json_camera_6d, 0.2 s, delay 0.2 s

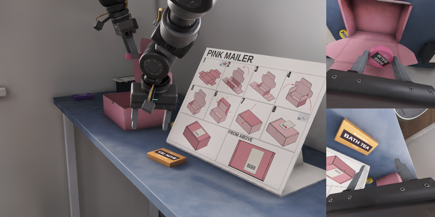R -34 41 1073, -12 74 66, -99 -5 -12, 69. L -103 -188 1416, 31 89 34, -31 -24 92, 57. Base. Camera 406, -1 -97 -26
{"right": {"position": [-0.034, 0.041, 1.073], "rotation": [0.060, 0.668, -0.742, -0.991, -0.047, -0.122], "gripper": 0.069}, "left": {"position": [-0.103, -0.188, 1.416], "rotation": [-0.901, 0.385, -0.200, -0.308, -0.243, 0.920], "gripper": 0.057}, "base": [0.000, 0.000, 0.000]}

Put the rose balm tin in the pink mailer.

{"right": {"position": [-0.012, 0.054, 1.060], "rotation": [0.328, 0.602, -0.728, -0.930, 0.069, -0.362], "gripper": 0.069}, "left": {"position": [-0.085, -0.092, 1.426], "rotation": [-0.882, 0.361, -0.304, -0.401, -0.234, 0.886], "gripper": 0.054}, "base": [0.000, 0.000, 0.000]}
